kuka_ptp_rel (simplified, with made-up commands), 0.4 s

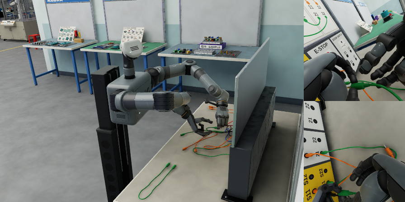R joints 97 40 -92 118 -134 77 73, 511 33 154, 90 39 -17, 2 -42 -91, 36, tips 17 20 124, 26 73 124, 6 73 125, -13 40 67. L joints 74 68 -76 107 131 -30 -40, 563 42 140, 0 -37 -93, -33 88 -35, 0, tips 16 -33 107, 25 -55 108, 6 -45 63, -14 -43 56. Torso joints 660. Base. Camera 781 -1372 921, -37 85 -39, 92 38 -6

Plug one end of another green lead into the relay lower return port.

R: PTP_REL {A1 -1.37, A2 -8.02, A3 -0.75, A4 -8.38, A5 -4.48, A6 5.59, A7 4.91}
R: GRIP(23.0)
R: SET_thumb({thumb_x 0.1, thumb_y 5.0, thumb_z -0.5})
R: SET_index({index_x 0.0, index_y -3.9, index_z 0.0})
R: SET_middle({middle_x 0.0, middle_y -4.4, middle_z 0.0})
L: PTP_REL {A1 0.20, A2 0.00, A3 -0.20, A4 0.19, A5 -0.19, A6 0.19, A7 0.28}
L: GRIP(0.0)
